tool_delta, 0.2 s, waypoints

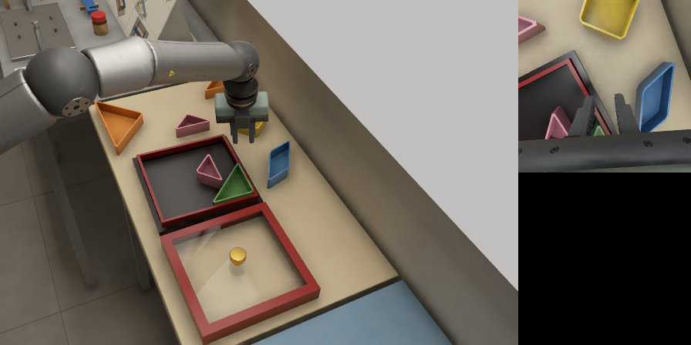R 2 778 880, 6 99 14, 100 -6 4, 26. Camera 853, 4 71 70, 100 -5 0

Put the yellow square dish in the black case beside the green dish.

R623487527495522550500
